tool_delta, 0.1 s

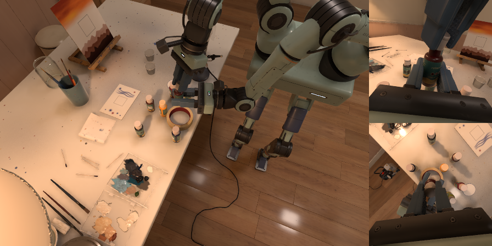R -13 519 444, -27 95 -17, -57 -1 82, 22. L -29 581 442, -100 0 4, 4 0 100, 30. Camera 713, 0 86 51, 100 0 0

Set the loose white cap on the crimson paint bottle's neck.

R503500502500495500493 L500500500500500500494
